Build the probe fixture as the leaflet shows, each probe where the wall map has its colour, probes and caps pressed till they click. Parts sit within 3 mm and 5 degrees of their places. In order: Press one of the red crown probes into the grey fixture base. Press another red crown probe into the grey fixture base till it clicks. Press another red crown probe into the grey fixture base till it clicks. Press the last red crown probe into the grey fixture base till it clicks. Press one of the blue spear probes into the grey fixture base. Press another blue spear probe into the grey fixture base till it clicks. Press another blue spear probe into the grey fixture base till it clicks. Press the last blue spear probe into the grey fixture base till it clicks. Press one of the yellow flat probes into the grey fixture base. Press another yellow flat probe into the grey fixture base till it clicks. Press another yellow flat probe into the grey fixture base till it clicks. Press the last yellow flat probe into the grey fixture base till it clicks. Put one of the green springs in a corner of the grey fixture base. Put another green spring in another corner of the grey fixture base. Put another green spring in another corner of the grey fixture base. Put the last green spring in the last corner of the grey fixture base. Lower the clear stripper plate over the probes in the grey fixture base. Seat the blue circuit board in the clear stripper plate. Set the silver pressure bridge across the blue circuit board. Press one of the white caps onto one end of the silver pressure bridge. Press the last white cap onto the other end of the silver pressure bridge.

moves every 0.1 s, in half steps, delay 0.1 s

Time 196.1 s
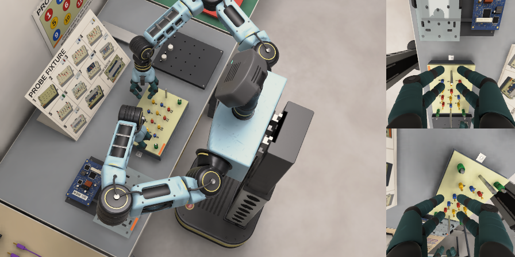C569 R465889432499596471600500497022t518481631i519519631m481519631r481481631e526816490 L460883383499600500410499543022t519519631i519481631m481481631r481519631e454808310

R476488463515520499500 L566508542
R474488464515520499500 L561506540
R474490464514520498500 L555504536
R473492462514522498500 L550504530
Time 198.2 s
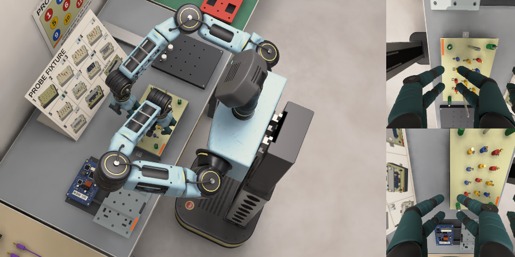C569 R449885413500600500590500457022t518481631i519519631m481519631r481481631e506809460 L481885397500600500410500543022t519519631i519481631m481481631r481519631e452805331

B496520500
B494530500
B492540500
B490548500
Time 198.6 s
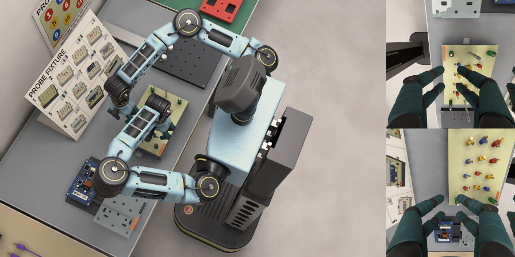C569 R447885406500600499590500457022t518481631i519519631m481519631r481481631e504809452 L479885390500600500410500543022t519519631i519481631m481481631r481519631e450805323

B489554500
B488557500
B488559500
B488558500
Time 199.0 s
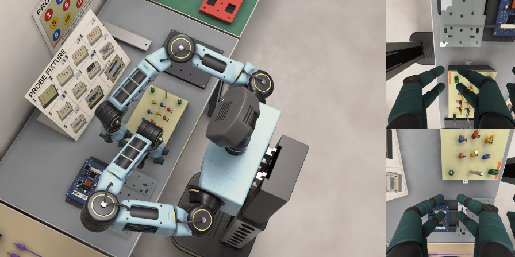C569 R441885382500600500590500457022t518481631i519519631m481519631r481481631e498809429 L473885366500600500410500543022t519519631i519481631m481481631r481519631e444805300

B488556500
B489553501
B491547500
B492538500
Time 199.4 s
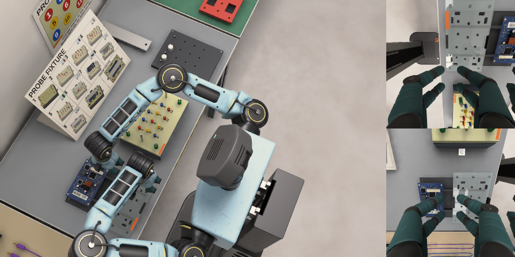C569 R435885357500600500591500457022t518481631i519519631m481519631r481481631e492809404 L467885341500600501410500543022t519519631i519481631m481481631r481519631e438805276

B494529500
B496520500
B498509500
hold
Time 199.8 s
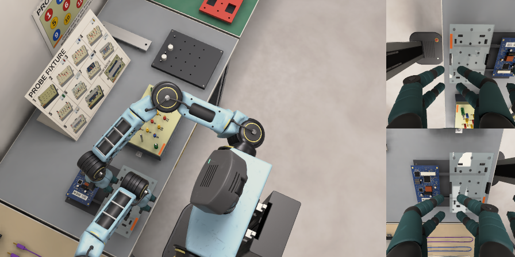C569 R432885343500600500591500457022t518481631i519519631m481519631r481481631e489809391 L464885327500600501410500543022t519519631i519481631m481481631r481519631e435805263

hold
hold
hold
hold
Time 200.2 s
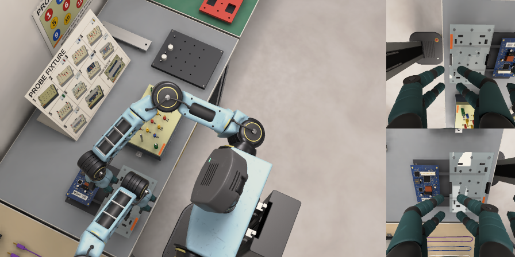C569 R432885344500600500590500457022t518481631i519519631m481519631r481481631e489809390 L464885328500600500410500543022t519519631i519481631m481481631r481519631e435805262

hold
hold
hold
R503512501 L503512501
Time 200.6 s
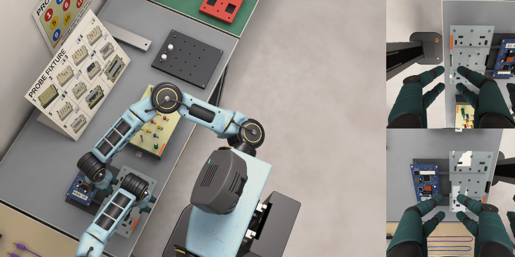C569 R432885343500600500591500458022t518481631i519519631m481519631r481481631e488809390 L464885327500600500410500543022t519519631i519481631m481481631r481519631e435805262

R503526501 L503526501
R503548501500502500500 L503550501
R502568504 L502568504
R502584504 L502584504500502500500
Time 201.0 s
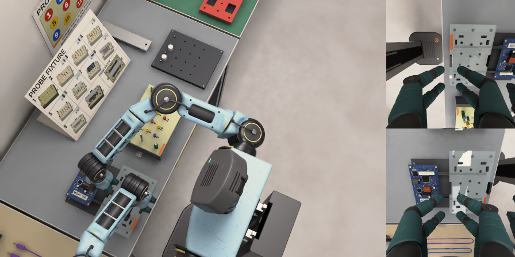C569 R432889343500600500590500457022t518481631i519519631m481519631r481481631e488811390 L464889328500600500410500543022t519519631i519481631m481481631r481519631e434807263

R504592503 L502592504
R503586501 L503588501
R504576500 L504576498
R504560500 L504560498
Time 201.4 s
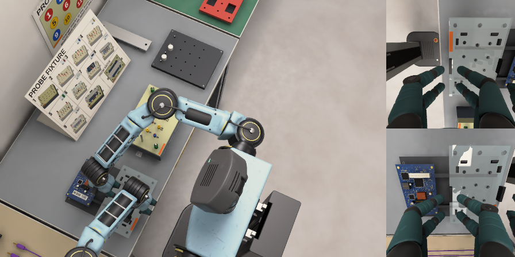C569 R432904344501600500590499457022t518481631i519519631m481519631r481481631e486818389 L464904328500600500410500544022t519519631i519481631m481481631r481519631e433814268

R504544500 L504542498
R502524499 L503526501
hold
hold
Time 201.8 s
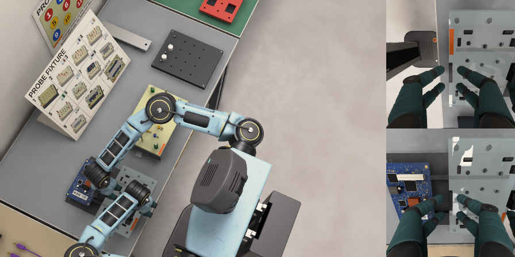C569 R432912344501600500590499457022t518481631i519519631m481519631r481481631e485823388 L464912328500600500410500544022t519519631i519481631m481481631r481519631e432819270

R503500501
hold
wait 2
R503508501501502502500 L503508501e502500508
R504518503 L503518501
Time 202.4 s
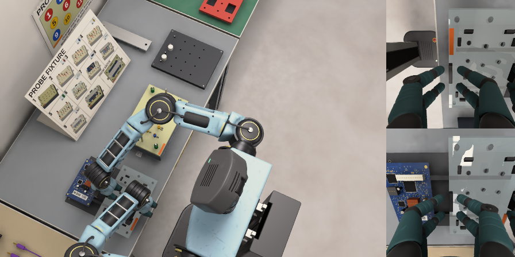C569 R432913344500600500590500457022t518481631i519519631m481519631r481481631e485824388 L464913328500600500410500544022t519519631i519481631m481481631r481519631e432819270

R504524503 L503524501
R504524503 L503524501
R503516501 L503516501
hold
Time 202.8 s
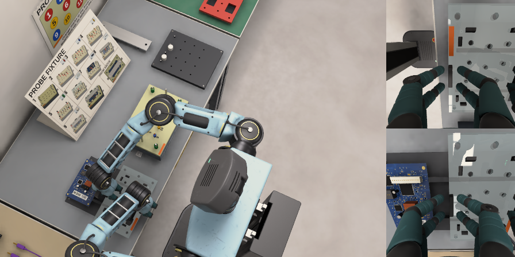C569 R432917344500600500590500456022t518481631i519519631m481519631r481481631e485825387 L464917328500600500410500544022t519519631i519481631m481481631r481519631e432821272

hold
hold
Rt500506500i500495500m500495500r500506500 Lt500494500i500505500m500505500r500495500
hold
Rt500506500i500494500m500495500 Lt500494500i500506500m500506500r500495500
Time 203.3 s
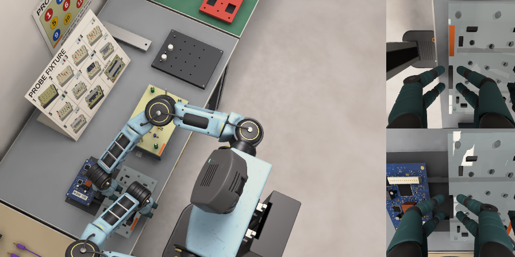C569 R432917344500600500590500456018t518483631i519517631m481517631r481483631e484826387 L464917328500600500410500544018t519517631i519483631m481483631r481517631e432821272

Rt500506500i500494500m500495500r500506500 Lt500494500i500506500m500506500r500494500
Rt500506500i500495500m500495500r500506500 Lt500494500i500505500m500505500r500495500
Rt500506500i500494500m500495500r500506500 Lt500494500i500506500m500506500r500495500
Ri500500499m500499500r500506500 Lt500499500i500506500m500506500r500494500
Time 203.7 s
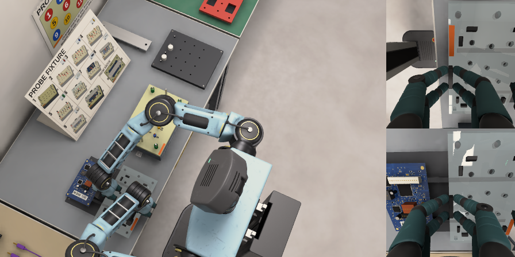C569 R432917344500600500590500456006t518490632i519512632m481512631r481490632e484826387 L464917328500600500410500544006t519510632i519489631m481489631r481511631e432821272

Rt500506497i500490496m500491496r500509496 L502500499t500493497i500510496m500510496r500490496
Rt500518490i500473485m500473485r500526485 Lt500481489i500527484m500526484r500474484
Rt500527482i500459470m500460470r500538470 Lt500471481i500539469m500539469r500461469
Rt500529480i500457465m500457466r500540465 Lt500470479i500541465m500541465r500459465
Rm500458466 Lr500460466
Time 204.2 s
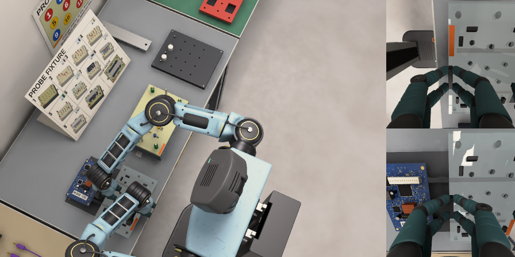C569 R432918344500600500590500456001t518493631i519510631m481510631r481493631e484826387 L464918328500600500410500544001t519508631i519491631m481491631r481509631e432822272

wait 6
L503496501
R502484499 L503484501
R502466499 L503466501
R504440500 L502440499
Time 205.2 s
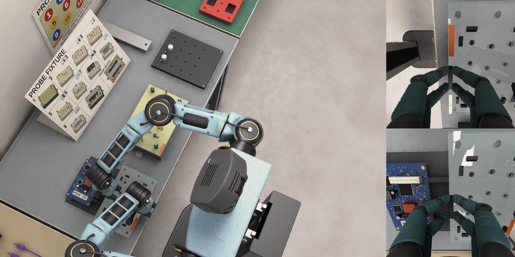C569 R432916344500600500590500456001t518493630i519510631m481510631r481493631e484826387 L464916329500600500410500544001t519508630i519491631m481491631r481508631e432821272

R504416500 L502416499
R504396498 L502398499
R502388499 L503388501
R502394499 L503392501e511444472
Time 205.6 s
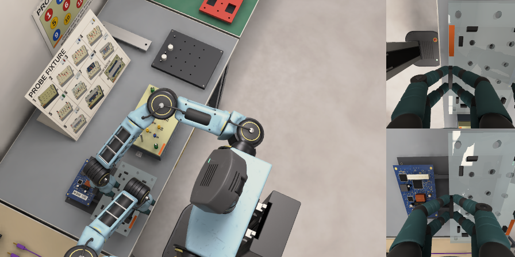C569 R432902344499600500590501456001t518493630i519510631m481510631r481493631e486819389 L464903328500600501410500544001t519508630i519491631m481491631r481508631e432815268

R503406501 L503406501
R503426501 L503426501t500472482i500541465
R503446501 L503446501
R502468499 L502466499
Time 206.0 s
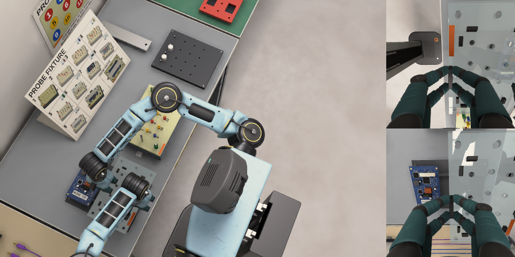C569 R432888344499600500590501456001t518493630i519510631m481510631r481493631e488810391 L464888328500600501410500544001t519508630i519491631m481491631r481508631e434807264

R502484499 L502482499
hold
hold
hold
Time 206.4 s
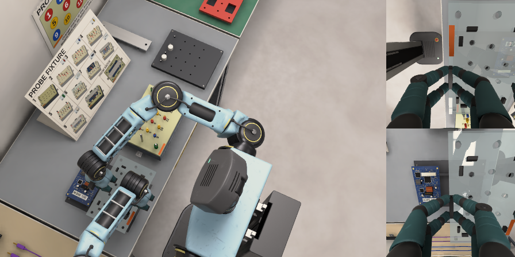C569 R432885344500600500590500456001t518493630i519510631m481510631r481493631e489809391 L464885328500600500410500544001t519508630i519491631m481491631r481508631e435805262

hold
hold
L503498501
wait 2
B500497500
B501490500
B503480500
L506498508 B504469500
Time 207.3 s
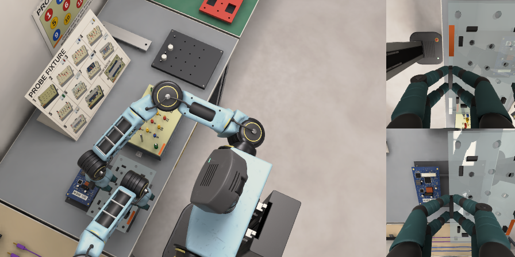C569 R432885345500600501590500456001t518493630i519510631m481510631r481493631e489809393 L464885329500600501410500544001t519508630i519491631m481491631r481508631e435805264

B505459500
B507451500
B508445500
B508441500
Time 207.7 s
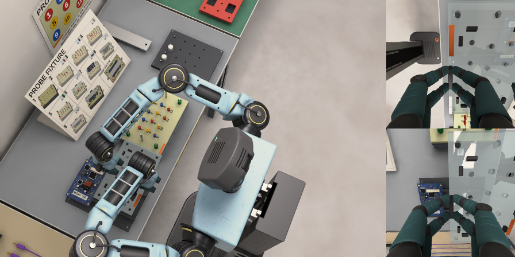C569 R438885362500600500590500456001t518493630i519510631m481510631r481493631e495809410 L470885347500600500410500544001t519508630i519491631m481492631r481508631e441805282

B508438500
B508436500
B508437500
B508440500
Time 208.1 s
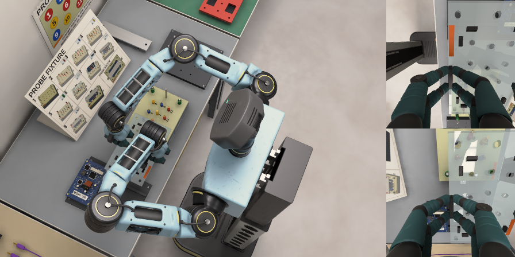C569 R446885388500600500590500456001t518493630i519510631m481510631r481493631e503809436 L478885373500600500410500544001t519508630i519491631m481491631r481508631e449805307

Rt500527482i500458465 B507445500
B506451500
B505459500
B504468500
